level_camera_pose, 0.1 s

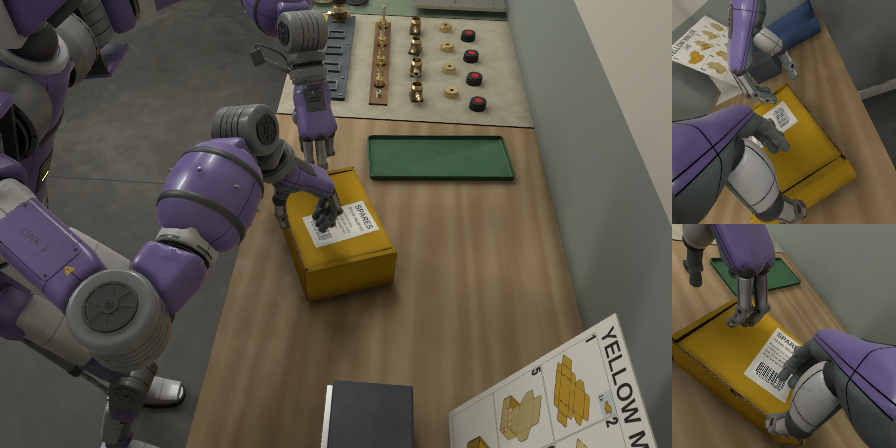R -52 685 687, -13 99 -6, 91 14 39, 42, tips 15 20 125, 21 77 125, 4 77 126, -13 75 122. L -43 690 844, -2 100 5, -27 -5 96, 65, tips 15 -10 124, 24 -85 125, 6 -95 127, -10 -40 66. Base. Camera 813, 1 71 70, 100 -1 0
R487671422487599494591514539042t500500500i500500500m500500500r500500500 L489672461498600505473495596065t500500500i500500500m500500500r500500500 B500500500

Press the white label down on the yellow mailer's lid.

R487664411487599494591514539040t500499500i500497500m500499499 L483665470498600505473494596061t500501500i500499500m500510498r500499500
